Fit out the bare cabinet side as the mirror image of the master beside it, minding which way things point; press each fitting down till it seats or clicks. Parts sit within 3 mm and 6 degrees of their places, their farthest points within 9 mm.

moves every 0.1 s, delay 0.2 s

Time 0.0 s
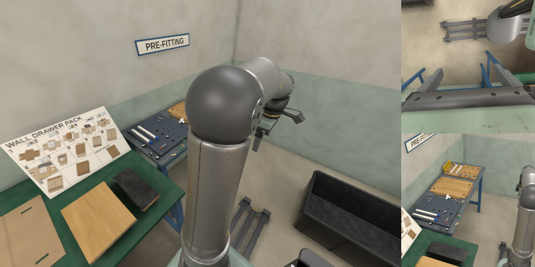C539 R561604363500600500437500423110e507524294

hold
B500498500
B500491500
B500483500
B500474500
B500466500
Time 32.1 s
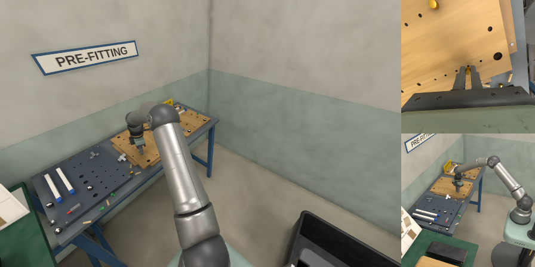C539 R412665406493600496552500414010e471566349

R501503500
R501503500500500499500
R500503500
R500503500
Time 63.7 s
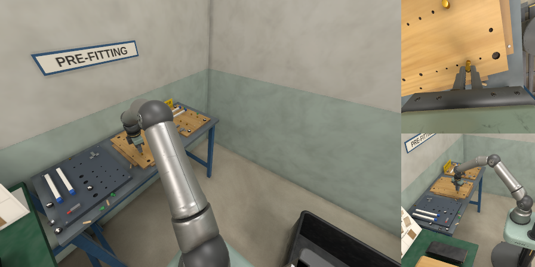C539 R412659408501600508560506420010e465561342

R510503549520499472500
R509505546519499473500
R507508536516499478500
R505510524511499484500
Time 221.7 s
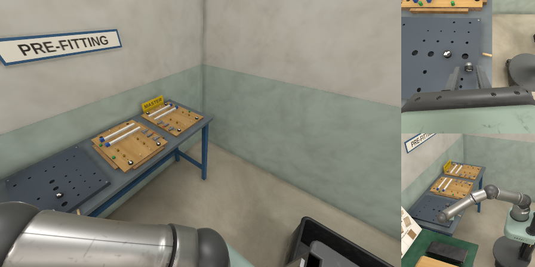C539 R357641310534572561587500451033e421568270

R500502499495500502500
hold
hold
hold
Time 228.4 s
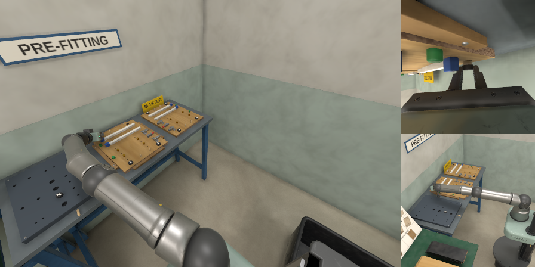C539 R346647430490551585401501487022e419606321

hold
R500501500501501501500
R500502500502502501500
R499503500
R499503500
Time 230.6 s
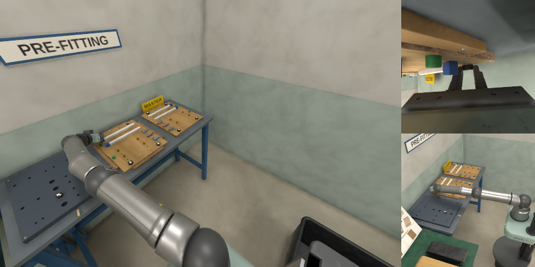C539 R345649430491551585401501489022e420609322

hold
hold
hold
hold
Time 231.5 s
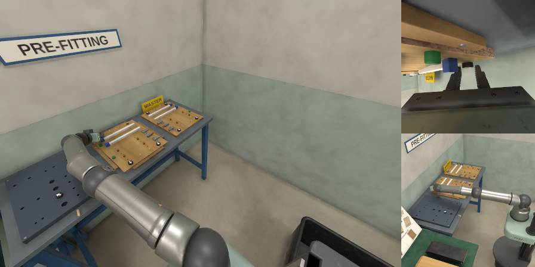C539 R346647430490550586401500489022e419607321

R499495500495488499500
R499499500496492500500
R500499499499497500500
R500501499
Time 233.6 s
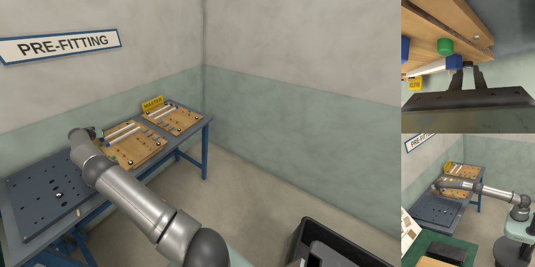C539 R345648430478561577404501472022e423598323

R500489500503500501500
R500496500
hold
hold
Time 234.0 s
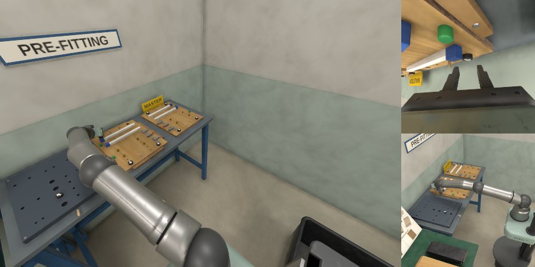C539 R345645430477558579404501472038e422595322

hold
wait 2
R501495497500499500495
R501490491500498500500
R501488475499493500500
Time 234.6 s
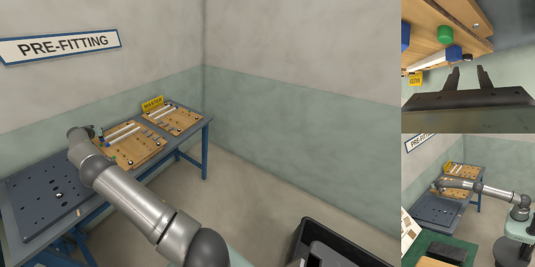C539 R345645430478558579404501472038e422596322

R503491459498489499500
R505491446498486499500
R505495441497484499500
R506498439497483498500
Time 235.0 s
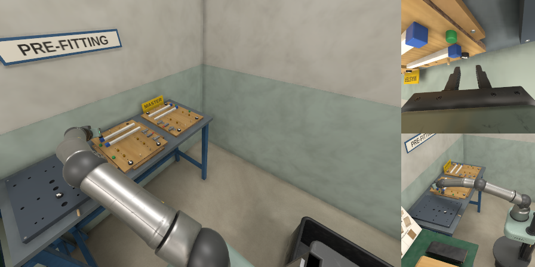C539 R346640417468559574408501460033e424574308

R505500439498483499500
R505501438499483499500
R505501438499483500500
R505502439499483500500
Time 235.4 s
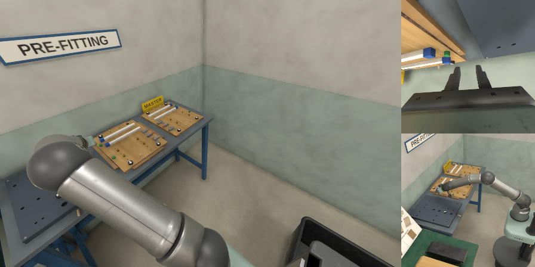C539 R348639394453561564420501440033e430559299

R505503439500483500500
R505503438500483501500
R505504438500483501500
R505505441501484502500e511489480
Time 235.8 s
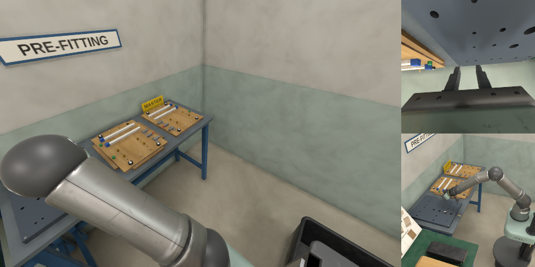C539 R350639366438561549438500422033e439547289

R504506445501485502500e507493480
R503508458501488502500e504496487
R502508474500493501500
R500507486500496500500
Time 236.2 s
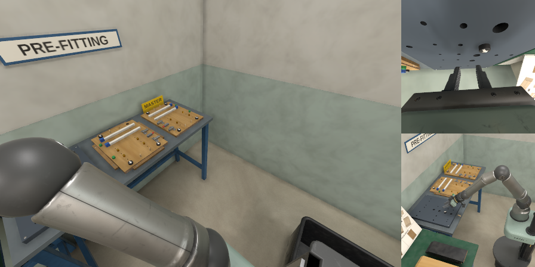C539 R352641340426558533459500409033e444542280

R500504495
hold
R500501501
hold
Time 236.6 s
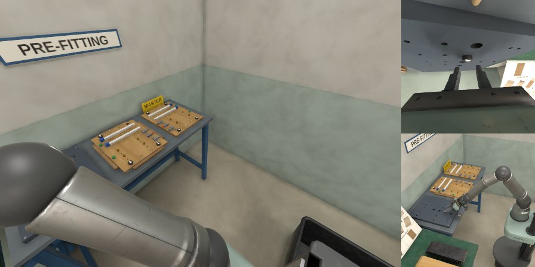C539 R353644332423558528466500406033e444542278

hold
R498504501
R496508501
R495510502
R496509502
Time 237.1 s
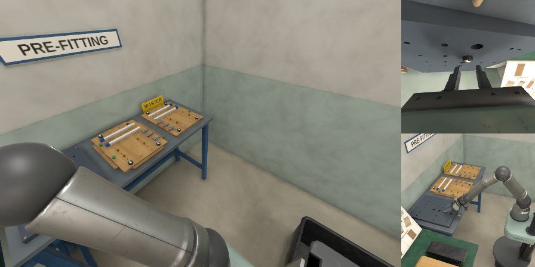C539 R352645332423558528466500406033e442543278

R496507501
R497506500
R498503501
R499502501
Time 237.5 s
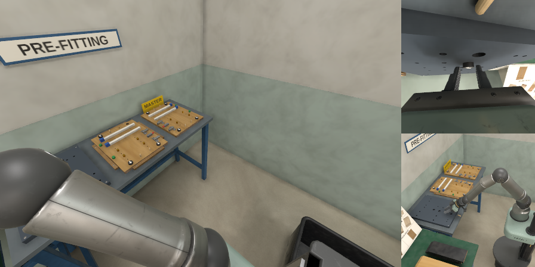C539 R350648333423558528466500406033e440545278

hold
hold
R500500500500500500467
hold
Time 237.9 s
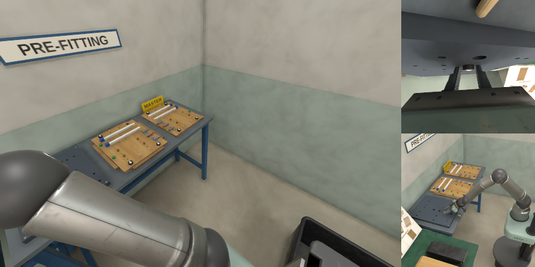C539 R350649333423558528466500406033e439546279

hold
hold
hold
hold
R500492500
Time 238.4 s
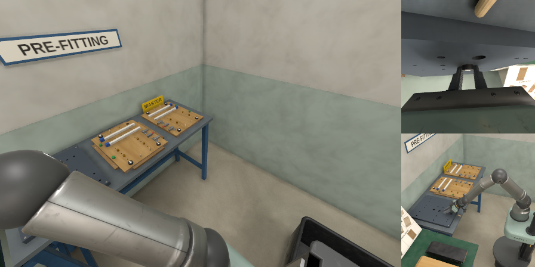C539 R350649333423558528466500406022e439546279

R501485503
R503483518500502500500
R504487535500505500500
R506490551499508499500
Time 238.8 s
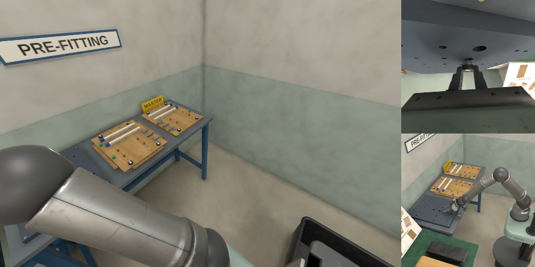C539 R350644336424558529465500406022e442543281

R508492560499509499500e501503528
R509494565500510499500
R509496565500510499500
R509496565500510499500
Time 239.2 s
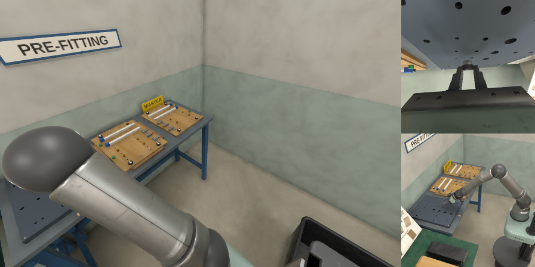C539 R353641358428559537454500411022e443544289

R509496565500510500500
R508496564500510500500
R509497565500510500500
R509497565500510500500
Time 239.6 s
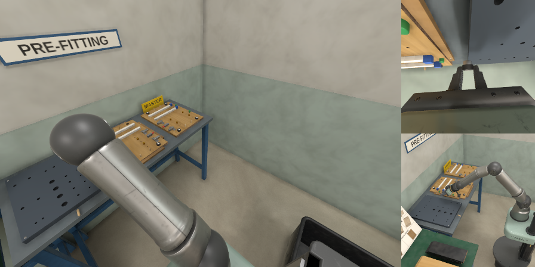C539 R357640387435560547441500419022e444548305

R509497565500510500500
R509497565500510501500
R508497565501510501500
R508499564501510501500
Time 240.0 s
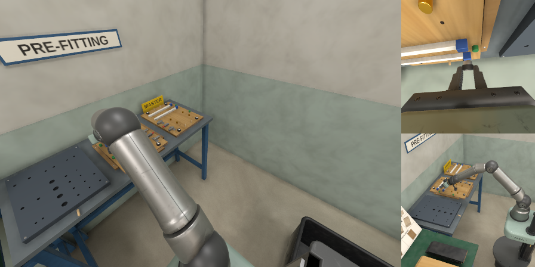C539 R361638419444560558428500431022e451559330

R508499564501510501500
R508500562502509501500
R506502557502508501500
R504504542501506500500
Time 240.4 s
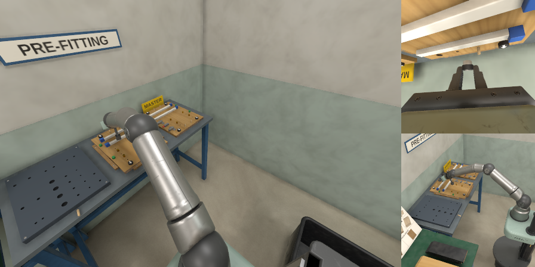C539 R366638447453559566418500442022e454577347

R503505527501504500500
R500504513501502501500
R498504504
R498502500
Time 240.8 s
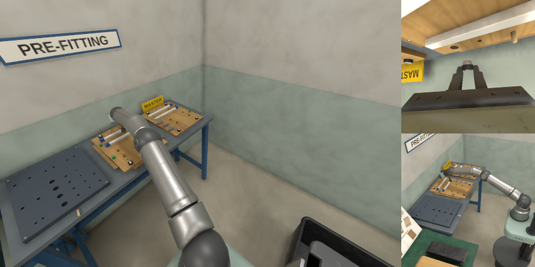C539 R368639461457558570415500448022e452592352

hold
hold
hold
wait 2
R499500499
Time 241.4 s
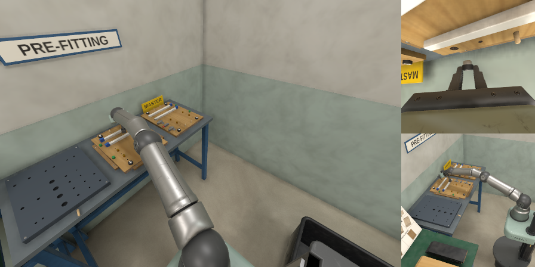C539 R367640461457557570415500448022e451595352

hold
hold
hold
R506506504
R512512508
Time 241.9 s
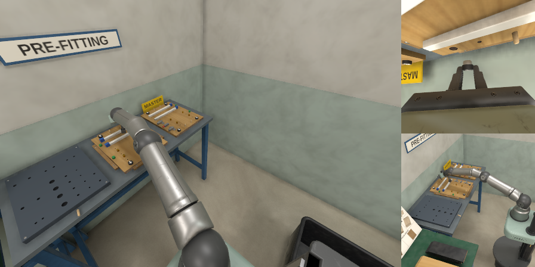C539 R367640461457557570415500448022e451595352

R514515509501500500500
R513513508
R508509505
R503506502
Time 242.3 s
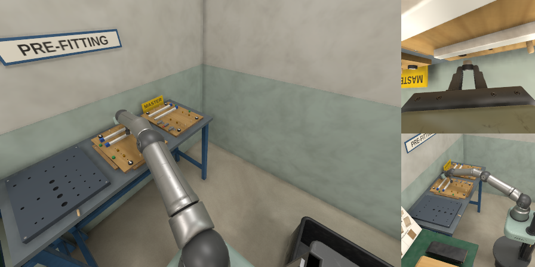C539 R372645464457557570415500448022e454596354

R499504500
R500503500
R500503500
R500503500
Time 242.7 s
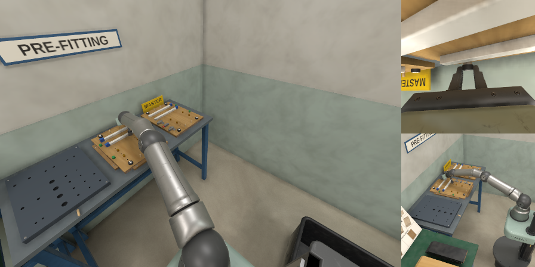C539 R373648465457557570415500448022e454597355

R500505499499501500500
R500507499
R500508499499500499500
hold
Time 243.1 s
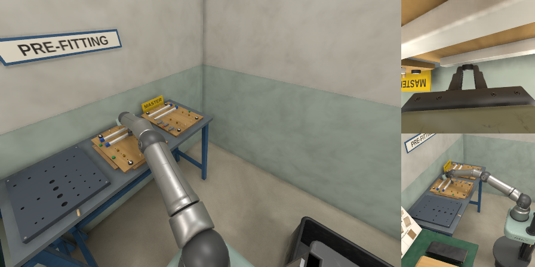C539 R373648465458557571414500449022e454597355

hold
R500503499499500500500
R500499499
R500497500
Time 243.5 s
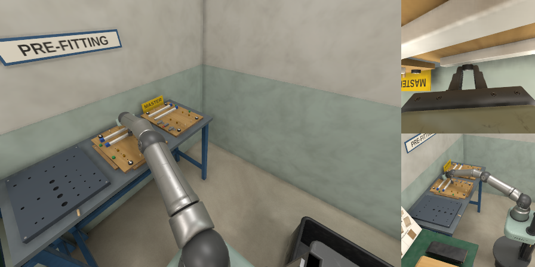C539 R373648465458557571414500448022e454597355

R500496501
R500497500
hold
hold
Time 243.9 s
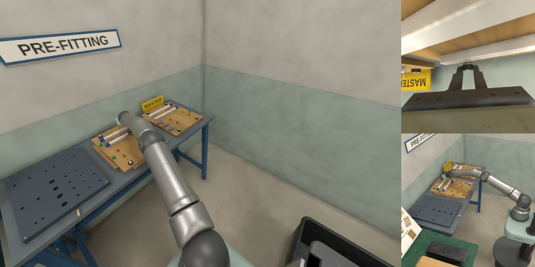C539 R373647465458557570414500449022e454597355

hold
R498501500503501502500
R498502500506501503500e497492496
R500503500
R502504500
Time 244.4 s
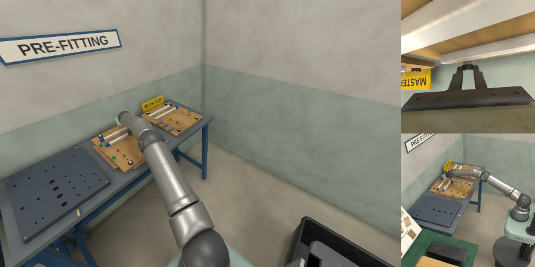C539 R373647465457556571414500449022e454596354

R500505500
R500507499499500499500
hold
hold
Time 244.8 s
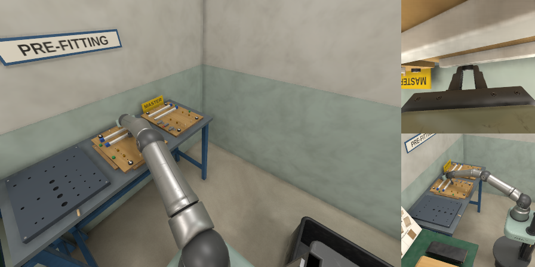C539 R373648465457552574414500449022e453595354

R500503500
R500499500499500500500
R500497500
R500495500
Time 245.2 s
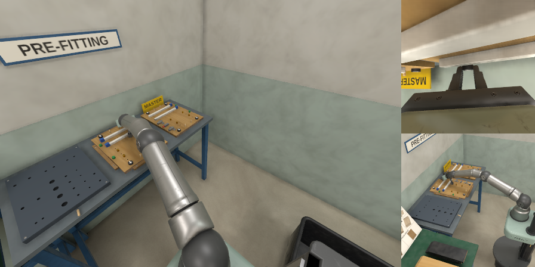C539 R373648465457553573414501449022e453595354

hold
hold
R500500500501500500500
hold
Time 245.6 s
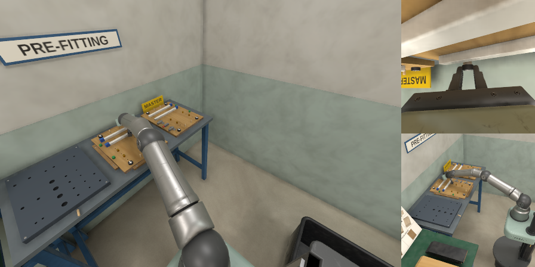C539 R373647465457553573414500449022e454594354

hold
R500500500500500501500
R500501499
R501502499499499501500
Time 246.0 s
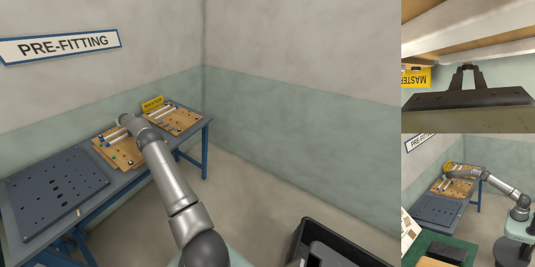C539 R373647465457552574414500449022e454594353

R500502499
R501503500500500500500
R500504500
R500505500
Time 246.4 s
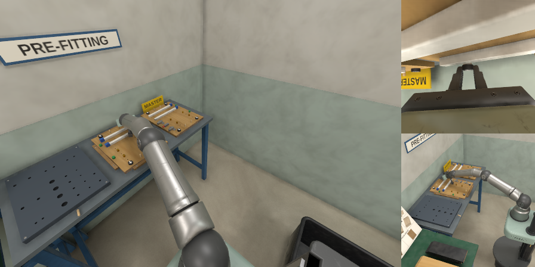C539 R373647464455552573414499449022e454593354

R500507500499500499500
hold
hold
R500503500
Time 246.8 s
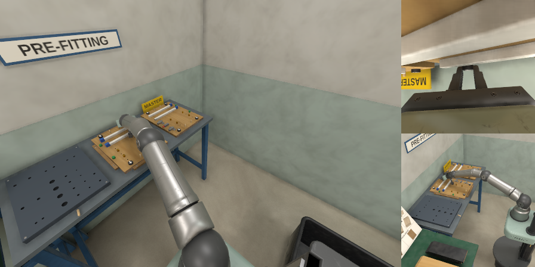C539 R373648465456552573414499449022e454594354

R500499500500500500500
R500497500
R500495500
hold
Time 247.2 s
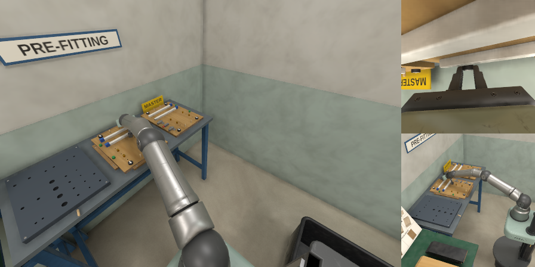C539 R373648464456552573414499449022e454593353

hold
hold
hold
R499500502
R499501503
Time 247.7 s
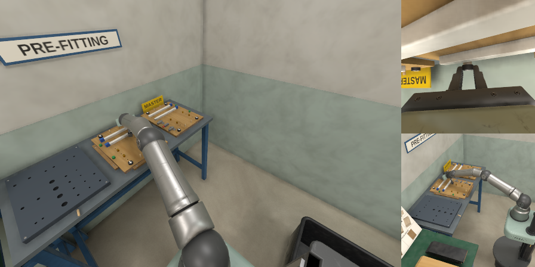C539 R373647464456552573414499449022e454593353

R500502502
R499502500
R499503499
R500504500
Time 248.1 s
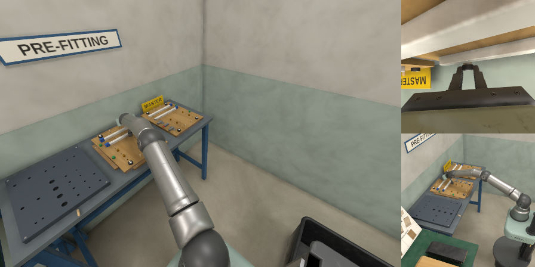C539 R373647465456552573414499449022e454595354

R500505500499500500500
R501506500
R500505499
R500505499499500499500
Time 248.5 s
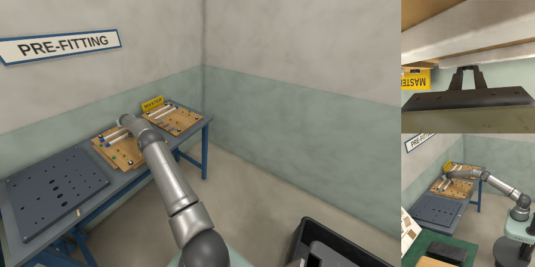C539 R373649465456552573414499449022e454596354

hold
hold
R500509499
R500513498498500499500
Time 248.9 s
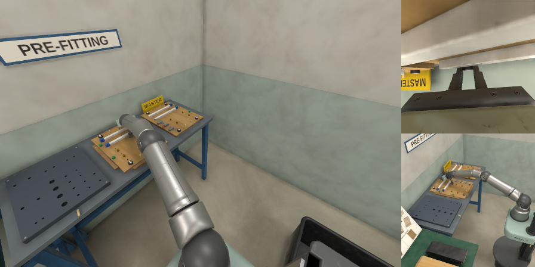C539 R373649465456552573414499449022e454596354

R500515498497500498500
R501519498
R501521498
R501522497
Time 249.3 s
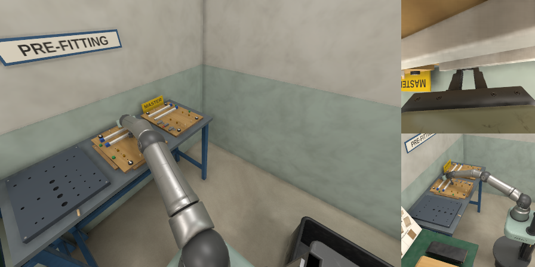C539 R373650466456553573414499449022e454597355

hold
R501522497
hold
hold
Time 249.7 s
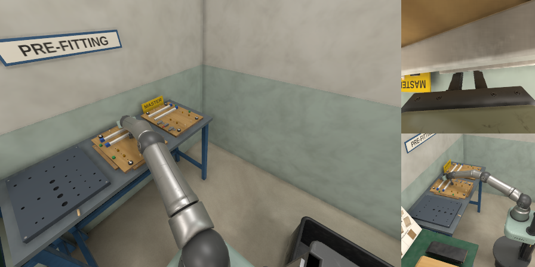C539 R372650466456552573414499449022e453598355

R501512498497500498500
R500504498499500499500
R500500499499500500500
R500499499499500500510
R500498499500500500509
